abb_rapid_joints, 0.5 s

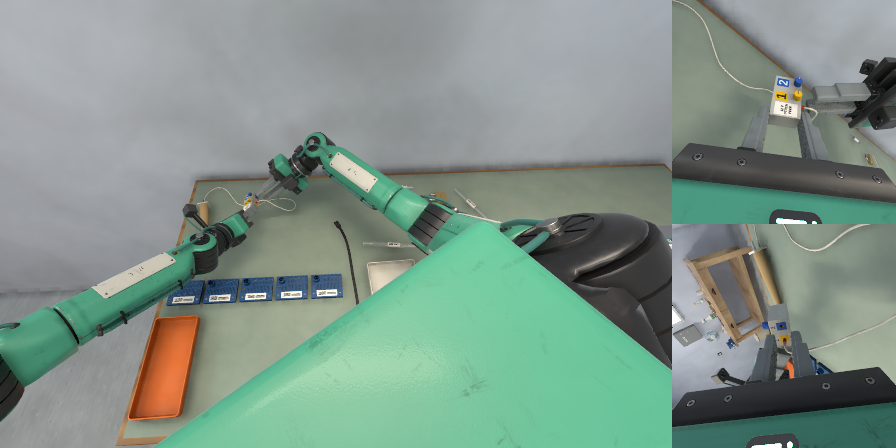R joints 33 26 -24 67 -92 70 25, 697 -201 122, 22 80 -55, -31 -48 -82, 17. L joints 61 12 -101 71 -21 -16 -47, 681 -140 104, 58 -71 -41, -44 -69 57, 34. Torso joints 835. Base. Head -35 54. Camera 116 -44 766, 48 -34 -81, -57 -82 0
T_ROB_R: MoveAbsJ [32.5,26.3,-24.4,67.4,-92.4,69.8,25.1], vmax, fine, tool0;
T_ROB_R: g_MoveTo 17.4;
T_ROB_L: MoveAbsJ [60.9,11.6,-101.4,71.4,-20.8,-15.5,-47.1], vmax, fine, tool0;
T_ROB_L: g_MoveTo 34.3;
Set_torso [834.6];
Set_base [0.0,0.0,0.0];
Set_head [-35.0,54.0];

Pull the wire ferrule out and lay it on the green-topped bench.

T_ROB_R: MoveAbsJ [31.5,25.6,-25.4,69.0,-93.7,68.0,27.0], vmax, fine, tool0;
T_ROB_L: MoveAbsJ [60.8,11.7,-101.3,71.4,-21.0,-15.5,-47.1], vmax, fine, tool0;
T_ROB_L: g_MoveTo 24.3;
